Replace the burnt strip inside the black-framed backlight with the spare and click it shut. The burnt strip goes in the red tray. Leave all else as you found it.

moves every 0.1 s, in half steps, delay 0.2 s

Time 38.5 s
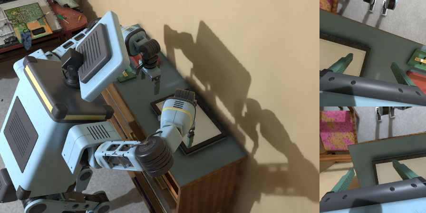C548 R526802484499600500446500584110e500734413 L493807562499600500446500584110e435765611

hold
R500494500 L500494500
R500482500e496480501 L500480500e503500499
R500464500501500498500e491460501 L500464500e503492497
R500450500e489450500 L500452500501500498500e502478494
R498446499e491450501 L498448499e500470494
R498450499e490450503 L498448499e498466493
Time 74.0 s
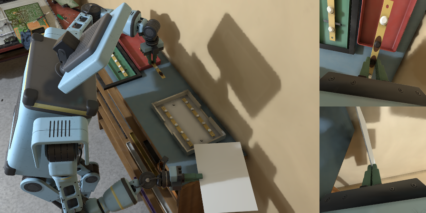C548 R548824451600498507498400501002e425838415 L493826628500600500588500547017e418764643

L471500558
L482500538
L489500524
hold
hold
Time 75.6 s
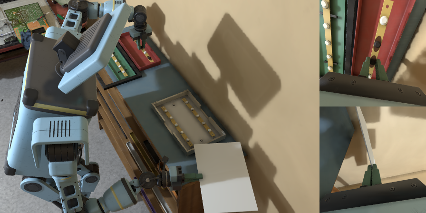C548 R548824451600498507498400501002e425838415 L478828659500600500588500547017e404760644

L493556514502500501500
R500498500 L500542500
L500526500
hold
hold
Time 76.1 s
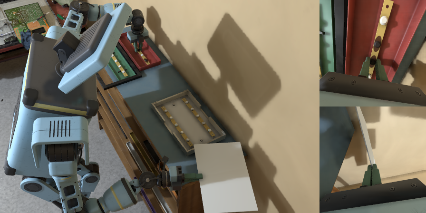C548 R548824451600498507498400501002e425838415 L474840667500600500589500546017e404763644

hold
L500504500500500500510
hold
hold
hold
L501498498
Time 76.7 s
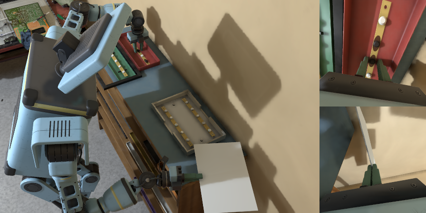C548 R548824451600498507498400501002e425838415 L474840667500600500589500546027e405763644

L501488498
L498466499
L496442499
L482438485
L456452461
L435472445498500499509
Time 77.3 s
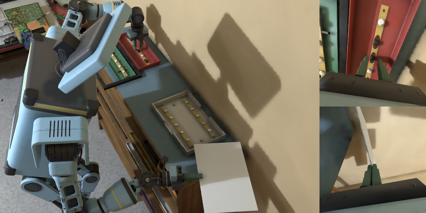C548 R548824451600498507498400501002e425838415 L474832666500600500589500546027e401760644

L425488435e419470490
L423498435499498502500
L427502436
L433504443
L446502454
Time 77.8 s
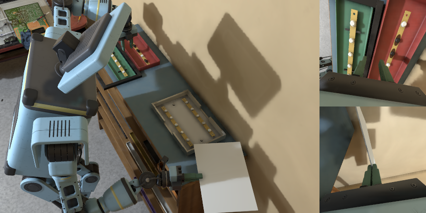C548 R548824451600498507498400501002e425838415 L458826653500600501588500547036e384753642

L461500467
L474500478
L487500489
hold
hold
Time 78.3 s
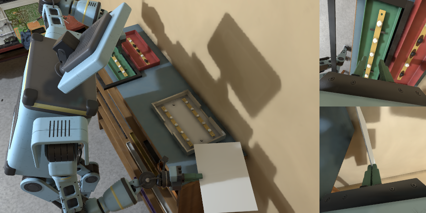C548 R548824451600498507498400501002e425838415 L445826641500600500588500547036e372747638

hold
L500510500
L498520499
L498534499
L497544501501500498500
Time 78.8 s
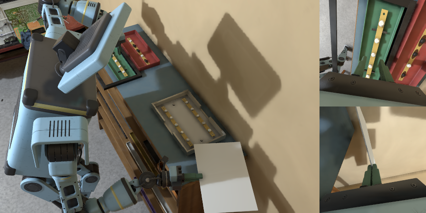C548 R548824451600498507498400501002e425838415 L444829641499600500588501547036e372747638

L497546501e509512505
L499538502
L502526501
L500516500
L498506499
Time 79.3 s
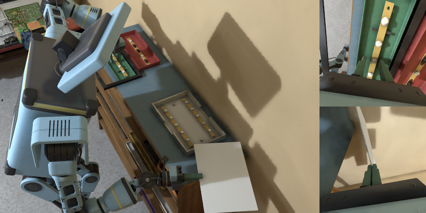C548 R548824451600498507498400501002e424837415 L444838641500600500588500547036e375749639

L498502499
hold
L500500500500500500464
hold
hold
hold
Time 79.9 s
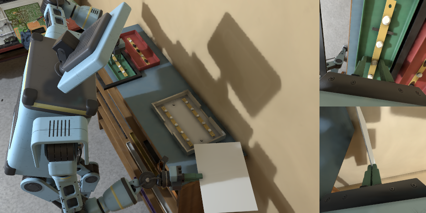C548 R548824451600498507498400501002e424837415 L444840641500600500588500547035e376749639

hold
hold
L500488500
L501470498
L506446494
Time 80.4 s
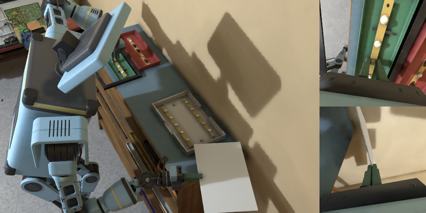C548 R548824452600498507498400501002e424837415 L444839641500600500588500547017e375749639

L517432483
L539446454
L561470430498498499500
L575488418
L579496415
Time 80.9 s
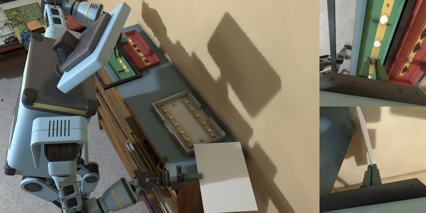C548 R548824451600498507498400501002e424837415 L450826634500600500588500547017e375748639

L577500415
L574500416
L574500416
L577500415
L576500417e613532485
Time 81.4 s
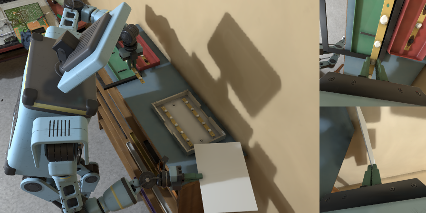C548 R548824452600498507498400501002e424837415 L473825609500600500588500548017e405761644

L576498417
L577498415498500499500
L575500414
L574498416
L573498418500500500500
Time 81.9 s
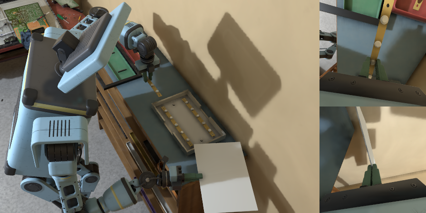C548 R548824451600498507498400501002e424837415 L493825586500600499588500548017e435769637

L573498418e596508438
L576498417
L574498416
L574500416
L573500418
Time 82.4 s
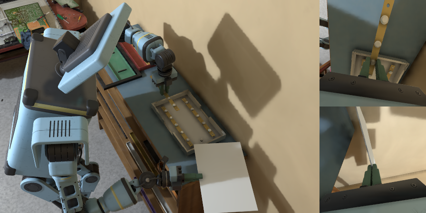C548 R548824451600498507498400501002e425838415 L512825566500600500588500548017e456772624

L576498417
L573500418
L570506423500498500500e550492407
L552522444e532498427
L533538465
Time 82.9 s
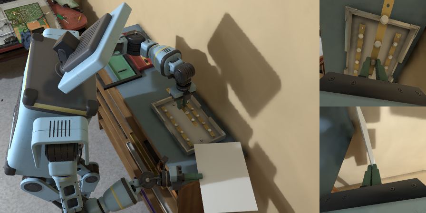C548 R548824451600498507498400501002e425838415 L534826542499600500587501548017e478772594

L514540486
L503528497
L501512503
hold
hold
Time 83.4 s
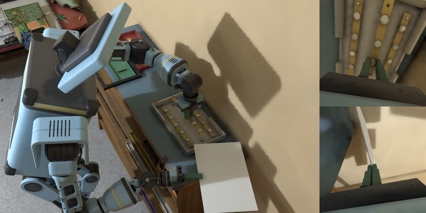C548 R548824452600498507498400501002e424837415 L538833537500600500587500549017e480775587

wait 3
L498508499
L497516497
L495524496
L497526497502500501500
L497524497
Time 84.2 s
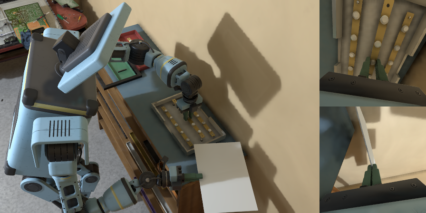C548 R548824451600498507498400501002e424837415 L538836537500600500587500549017e480776587

L499516497
L500510500
L500510500
hold
hold
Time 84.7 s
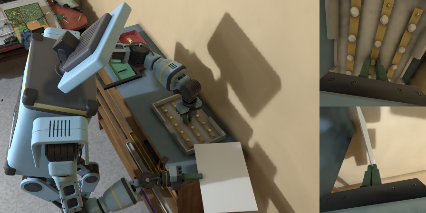C548 R548824451600498507498400501002e424837415 L538840536499600501587500549017e480779586

hold
L500500500
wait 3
L500500500500500500510
hold
hold
L500500500
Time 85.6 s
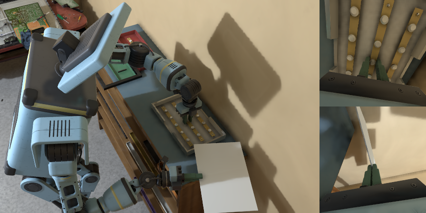C548 R548824451600498507498400501002e424837415 L538840536499600501587500549026e480779586

L500496500
L500486500
L497468501
L497444503
L486432514500496500500
L461446539500486500500
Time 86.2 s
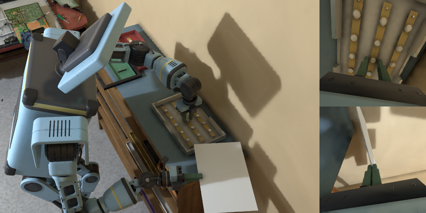C548 R548824451600498507498400501002e424837415 L537834537499600500587500549027e480776587

L439470564499478502500
L429488577499476502500e450498595
L426496578500474500500
L424500577500474500500
L424502577499474502500
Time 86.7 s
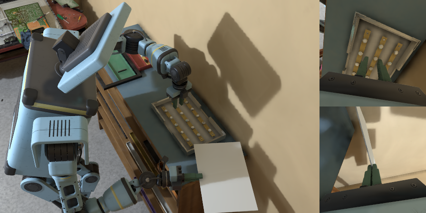C548 R548824452600498507498400501002e424837415 L524825551500600500579500562027e473774603

L423500579499472502500
L423500579499472502513
L423502579499474502500
L423500579500474500500e410482564
L426500578500474500500e405476558
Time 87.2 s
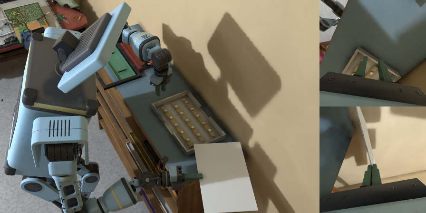C548 R548824451600498507498400501002e424837415 L503825571500600500560500580038e453774625

L426498578500474500500
L426500578499474502500
L424500577499474502500
L426500578500474500500
R499498504 L425500580500474500500
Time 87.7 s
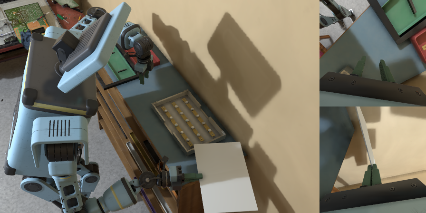C548 R548824451600498507498400501002e424837415 L483825592500600500539500592040e427768640

R495498513501498498500 L426500578500474500500
R489500530500494500500 L424498577502474501500
R480500552500490500500 L424500577500474500500
R472502573499488502500e496504511 L425500580500474500500e398456483
R464502589501486503500e497504514 L425500580500474500500
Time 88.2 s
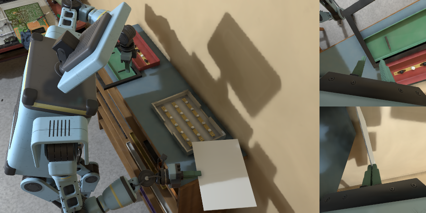C548 R546824456599498510498400501002e424837416 L462824613500600500515500599040e396757644

R461502599501482503500e497506520 L426498578499474502500
R462502601501482503500e496506528 L423498579499474502500
R462502601499482502500 L423500579500474500500
R460500601499482502500 L423500579502474501500
R460504601501482503500e501506532 L426500578502474501500
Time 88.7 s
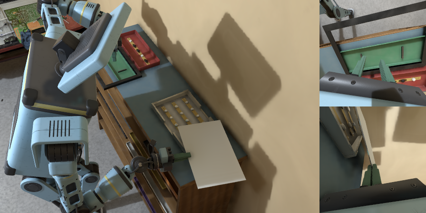C548 R536825481597502524502400500002e423839421 L442824634500600500491500600040e371746637

R463502599501482503500 L426498578500474500500
R462502597501482503500 L427498576500474500500
R462502597501482503500e504502537 L427500574500474500500e466494475
R465502587502484501500e507500534 L434500568500476500500
R471500570500488500500 L444500557500480500500
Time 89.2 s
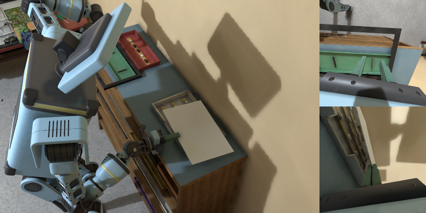C548 R525826508591505540505400500002e423840430 L422824655500600500466500594040e357739628

R477500553500490500500 L457500544502486501500
R486502533500494500500 L473500529502492501500
R493500521502496501500 L485498518500494500500
hold
L500500500
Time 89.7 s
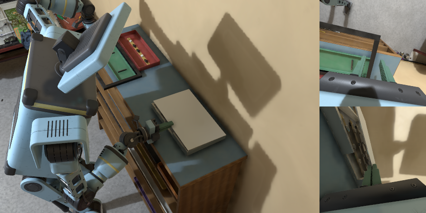C548 R519826523587506548506400501002e424840438 L410824667500600500453500588040e353738625

hold
hold
hold
R497504509499500502500 L507508505
R495506520496500505500 L518518509
R497506516495500507500 L533532516502500501500
